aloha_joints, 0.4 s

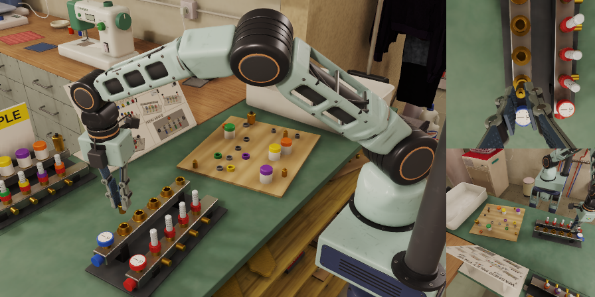R joints -55 47 -37 76 25 66 86, 527 309 158, 1 -7 -100, -93 -37 1, 14. Torso joints 438. Base. Camera -152 758 765, 54 -66 -52, -78 -63 -1
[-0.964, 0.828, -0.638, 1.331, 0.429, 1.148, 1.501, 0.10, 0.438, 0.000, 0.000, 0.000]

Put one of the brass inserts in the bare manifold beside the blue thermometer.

[-0.964, 0.832, -0.635, 1.336, 0.432, 1.139, 1.500, 0.00, 0.438, 0.000, 0.000, 0.000]
